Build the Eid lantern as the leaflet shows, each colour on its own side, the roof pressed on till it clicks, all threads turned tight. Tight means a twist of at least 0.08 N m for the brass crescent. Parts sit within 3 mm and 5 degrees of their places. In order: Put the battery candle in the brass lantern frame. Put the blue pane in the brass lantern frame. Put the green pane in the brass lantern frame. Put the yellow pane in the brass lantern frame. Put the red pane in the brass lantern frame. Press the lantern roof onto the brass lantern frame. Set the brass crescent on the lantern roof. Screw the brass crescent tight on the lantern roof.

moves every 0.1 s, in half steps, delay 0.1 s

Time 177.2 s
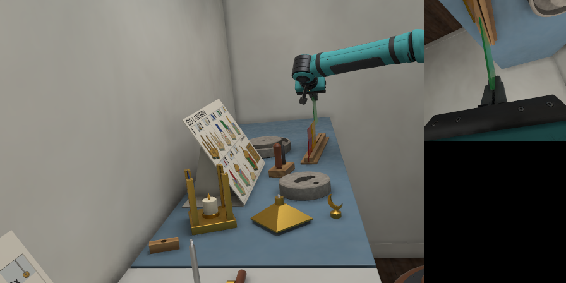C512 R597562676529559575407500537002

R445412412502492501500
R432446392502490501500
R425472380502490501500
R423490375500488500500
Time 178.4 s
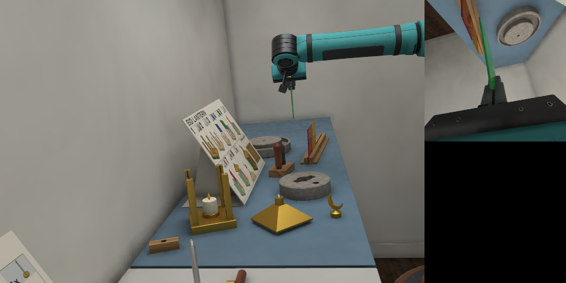C512 R564542625517558579402500521002

R419502373498488499500
R419502373500488500500
R419500373500488500500
R420500371500488500500
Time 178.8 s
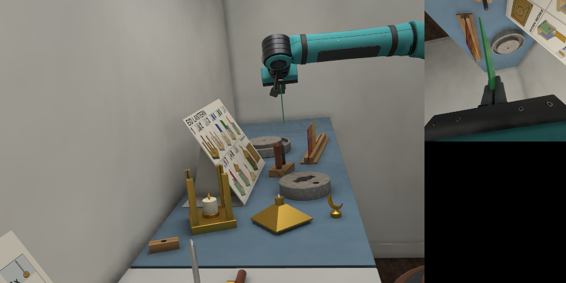C512 R552542605512559580401500515002

R421500372498488499500
R419502373498488499500
R421502374500490500500
R421502374499490502500
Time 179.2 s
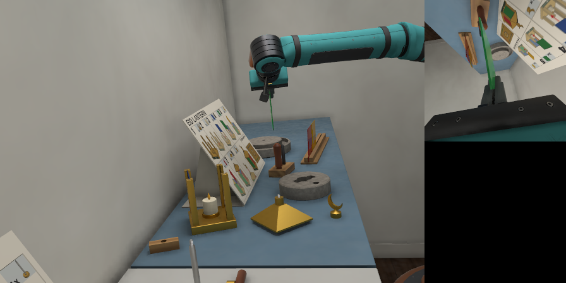C512 R539542585507559581400500508002

R421500374499490502500
R421500374500488500500
R421502374500488500500
R419502373500488500500
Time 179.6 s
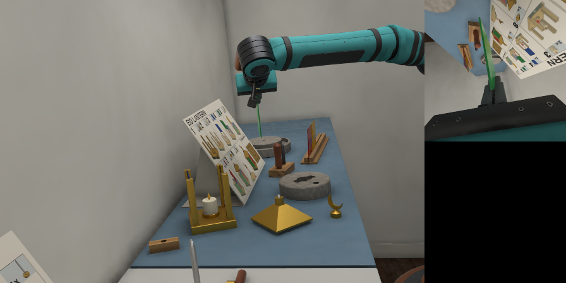C512 R526542565502559581400500503002

R421500374500488500500
R421500374500488500500
R421500374500488500500
R421500374499488502500
